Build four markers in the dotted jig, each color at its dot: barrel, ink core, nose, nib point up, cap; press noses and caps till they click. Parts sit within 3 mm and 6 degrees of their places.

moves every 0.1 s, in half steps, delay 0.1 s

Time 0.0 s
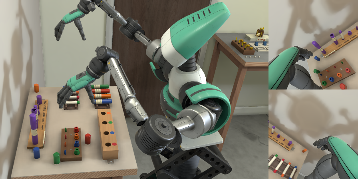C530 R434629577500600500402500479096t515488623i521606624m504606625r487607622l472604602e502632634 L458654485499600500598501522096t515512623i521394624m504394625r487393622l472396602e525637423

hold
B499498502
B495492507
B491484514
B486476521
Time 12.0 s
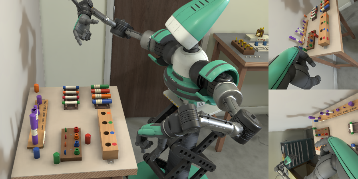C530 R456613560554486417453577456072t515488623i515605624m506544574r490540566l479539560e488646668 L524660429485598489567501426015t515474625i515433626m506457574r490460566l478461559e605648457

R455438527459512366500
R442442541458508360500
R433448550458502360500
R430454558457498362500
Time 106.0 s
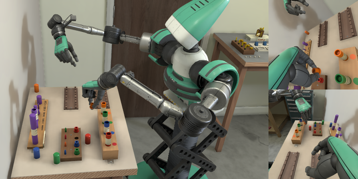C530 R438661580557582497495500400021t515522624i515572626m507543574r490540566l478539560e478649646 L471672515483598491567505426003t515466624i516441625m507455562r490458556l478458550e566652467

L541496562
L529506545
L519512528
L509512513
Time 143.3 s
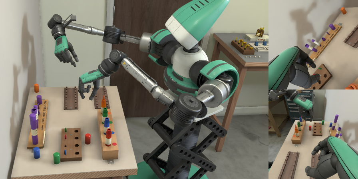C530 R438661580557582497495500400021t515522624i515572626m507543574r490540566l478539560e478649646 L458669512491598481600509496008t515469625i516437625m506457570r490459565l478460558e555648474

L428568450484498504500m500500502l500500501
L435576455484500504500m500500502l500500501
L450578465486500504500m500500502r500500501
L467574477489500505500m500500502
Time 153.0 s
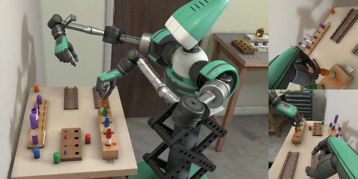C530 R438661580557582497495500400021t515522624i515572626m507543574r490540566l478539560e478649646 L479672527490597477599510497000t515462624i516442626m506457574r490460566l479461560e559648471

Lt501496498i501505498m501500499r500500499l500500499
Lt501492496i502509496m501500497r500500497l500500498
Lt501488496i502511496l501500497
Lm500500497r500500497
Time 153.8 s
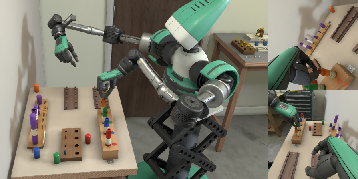C530 R438661580557582497495500400021t515522624i515572626m507543574r490540566l478539560e478649646 L479673528488594468599511496000t515462624i516444625m507456568r490460560l479461555e556646473

L500516502
L502522498t501496499l500499499
L502520498t502495499i501506498r500499499
Lt503494498i501507497m500499498l500499499
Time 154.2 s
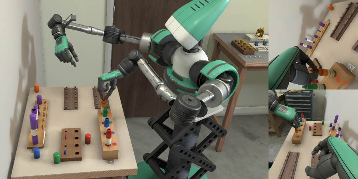C530 R438661581557582497495500400021t515522624i515572626m507543574r490540566l478539560e478649646 L479675528488593466599512496000t514461624i516444626m507456567r490459559l479460553e556647474

Lt503493498i501508497r500499498
Lt503492498i501509497m500499498l500499498
Lt504491497i502510496m500500498r499499498
L500506498t502496499i501505498m500500499r500500499l500500499
L500502498t500501500i500500499m500500501r500500501l500500501
L500500498i500499500
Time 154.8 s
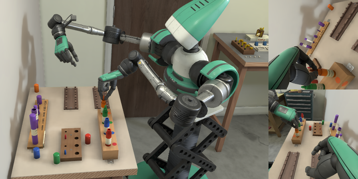C530 R438661581557582497495500400021t515522624i515572626m507543574r490540566l478539560e478649646 L479675528488593466599512496000t514460623i516444625m507455564r490458557l478458551e556647473

L500498498t500502500i500499500
L500492498t500503500i499498500
L500484498t500503500i499498500
L500480498t500503500
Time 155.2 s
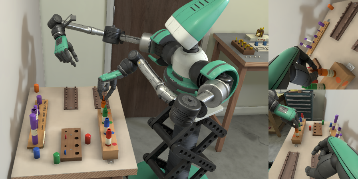C530 R438661581557582497495500400021t515522624i515572626m507543574r490540566l478539560e478649646 L479675528488593466599511496000t513463623i516442625m507455565r490458558l478458553e556647473

Lt501503500i500498500m500501503r500500502l501502503
Lm500501505l500501503
Lt502502501m500499504r500503504l501502505
Lt501497501i500503501m499501506r500502506l500501505
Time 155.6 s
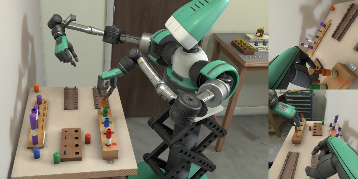C530 R438661581557582497495500400021t515522624i515572626m507543574r490540566l478539560e478649646 L479672528488593466599511496004t514466623i516440625m507456569r490458560l478460555e556646474

hold
Lt500495500i500505500
Lt500495500i501507500
Lt500495500i501507500
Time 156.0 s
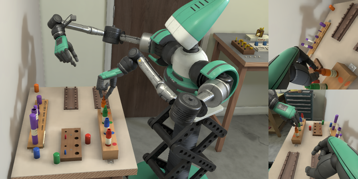C530 R438661581557582497495500400021t515522624i515572626m507543574r490540566l478539560e478649646 L479672528488593466599511496000t515464625i516443626m506457574r490460565l478461560e556646474

Lt501492497i502509496l501500499
Lt502484493i503517492m501500497r500500497l501500497
Lt503477489i504522488
Li504521490m500500497r500500497
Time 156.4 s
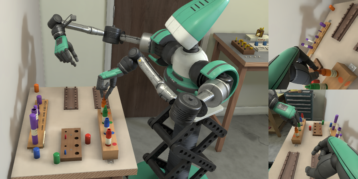C530 R438661581557582497495500400021t515522624i515572626m507543574r490540566l478539560e478649646 L479672528488593466599511496000t515462624i516446625m506457573r490460565l479461559e556646474

Lt503477490i504521490m500500497r500500497l501500498
L502502500t502485494i502515494m500500497l501500498
L500508500t503490497i502510497m500500497r500500497l500500498
L500514500m500500497r500500497l500500498
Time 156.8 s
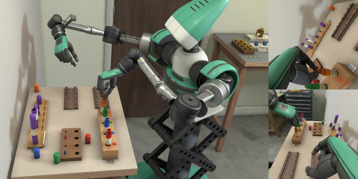C530 R438661581557582497495500400021t515522624i515572626m507543574r490540566l478539560e478649646 L479672528488593466599511496000t514461624i516446625m506457569r490460561l479461556e556646473

L500520500t503489496i502513495m500500497l500500498e502500500
L500522500t503486495i502516493m500500497r500499498l500499498e502500500
Lt503484494i503518492m500500497l500499498e502504498
L502512500t504481492i504520491m500499498
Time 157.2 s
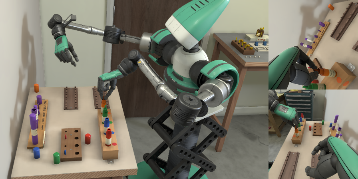C530 R438661581557582497495500400021t515522624i515572626m507543574r490540566l478539560e478649646 L479674528487593466599512496000t514461624i516445625m506457565r491460558l479460553e556646473

Lt505479491i504522490r499499499l500499499
Lt506477490i505524488m500499499l500499499
L500506500t505481493i504521491m500499499r499499499
L500502500t505484494i503518492r500499499l500499499
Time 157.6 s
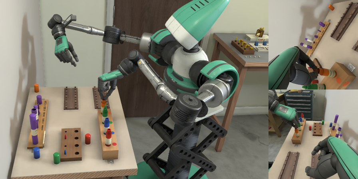C530 R438661581557582497495500400021t515522624i515572626m507543574r490540566l478539560e478649646 L479674528487593466599512496000t514460623i517445625m507456563r490459557l478459551e556647473

L500498500t503492498i502509497
Lt500499500i500501500m500501501r500500501l500501500
L502498500t499500500i499499500r500501501l500501501
L502496500t499501499i499499499
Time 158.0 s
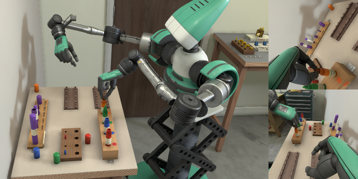C530 R438661580557582497495500400021t515522624i515572626m507543574r490540566l478539560e478649646 L479674528488593466599511496000t515462624i517445626m507455563r490458556l478458551e556646473

L500488500t500501499i500499499
L500472500t500502499i500498499
L495466489t501504500i500495500
L484472468t501506500i499494500m500502503r500500503l501502502
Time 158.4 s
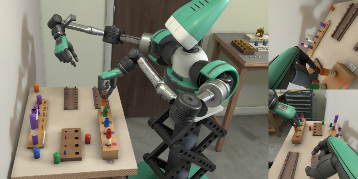C530 R438661580557582497495500400021t515522624i515572626m507543574r490540566l478539560e478649646 L479670528488593467599511496000t514464623i516442625m507456564r490459557l478459552e556645474

L472484443t501505501m500501507l501502505
L461494424r500499505l501501505
L454504410r500500505e528506479
L449512401m500500502r500501504l500500502e526508481
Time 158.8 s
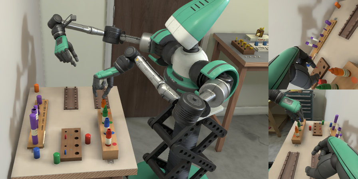C530 R438661581557582497495500400021t515522624i515572626m507543574r490540566l478539560e478649646 L474668518488594467599511496007t515469624i515437625m507457570r490459561l479461556e559645471

L448518395m500500502r500501503l500500502e524512483
L448522395m500500502r500500502
L448528397m500500502l500500502
L449534399m499500502
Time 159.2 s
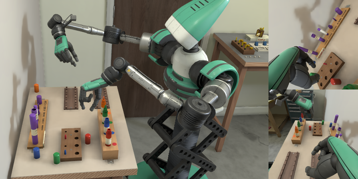C530 R438661581557582497495500400021t515522624i515572626m507543574r490540566l478539560e478649646 L464671497489594467599511496008t515469624i515436625m507457572r490460565l478461558e564647468

L449544401m499499502
L451552405
L459560418l501500500
L467564439e493520507
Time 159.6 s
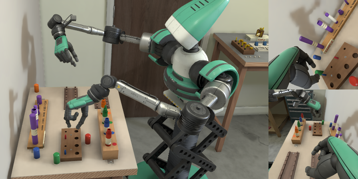C530 R438661580557582497495500400021t515522624i515572626m507543574r490540566l478539560e478649646 L454679477489594467599510496008t515469624i515436625m506457574r490460566l478461560e563652468

L478560462
L490552481
L497536492
L500516498
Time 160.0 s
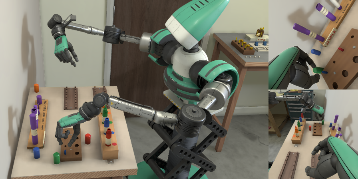C530 R438661580557582497495500400021t515522624i515572626m507543574r490540566l478539560e478649646 L449691467489594467599511496008t515469624i515436625m506456574r490460566l479461560e562656470

hold
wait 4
L500498502
hold
hold
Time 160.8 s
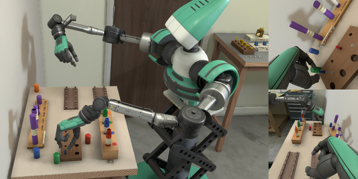C530 R438661580557582497495500400021t515522624i515572626m507543574r490540566l478539560e478649646 L449693467488593466599511496008t515469624i515436625m506456574r490460566l479461560e562657470

L500498500
hold
L500506500
L500522500
L502530500t500497500i500504500
